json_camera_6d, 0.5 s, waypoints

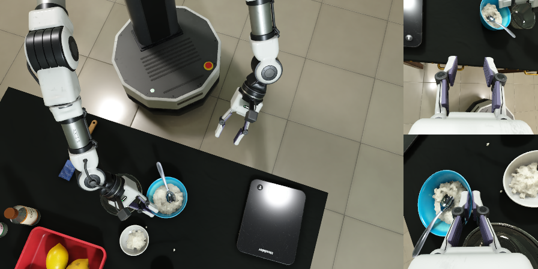R -146 217 1041, 63 53 56, -70 70 13, 4. L 74 2 1003, -40 78 48, -91 -38 -16, 45. Camera 1867, -1 -30 -95
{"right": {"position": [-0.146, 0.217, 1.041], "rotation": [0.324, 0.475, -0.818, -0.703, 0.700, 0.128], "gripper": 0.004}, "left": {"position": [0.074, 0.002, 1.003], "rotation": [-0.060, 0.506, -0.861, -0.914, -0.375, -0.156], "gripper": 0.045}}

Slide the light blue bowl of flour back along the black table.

{"right": {"position": [-0.146, 0.217, 1.041], "rotation": [0.324, 0.476, -0.817, -0.702, 0.700, 0.129], "gripper": 0.024}, "left": {"position": [0.074, 0.002, 1.003], "rotation": [-0.060, 0.506, -0.861, -0.914, -0.375, -0.157], "gripper": 0.045}}
